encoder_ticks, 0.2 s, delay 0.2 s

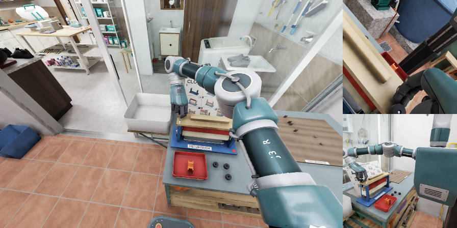R joints 98 -5 -115 39 129 -115 -157, 560 24 198, 0 0 -100, -95 -33 0, 29, tips 15 25 124, 23 69 125, 7 69 125, -10 40 66, -22 40 59. Torso joints 780. Base. Camera 135 11 622, 69 10 -72, 14 -99 0
3161,1991,740,2486,3515,737,257,29,15,25,124,23,69,125,7,69,125,-10,40,66,-22,40,59,780,0,0,2048

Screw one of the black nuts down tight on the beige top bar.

3162,2002,750,2499,3525,749,297,19,16,28,124,23,61,125,7,63,125,-10,40,66,-21,40,59,780,0,0,2048
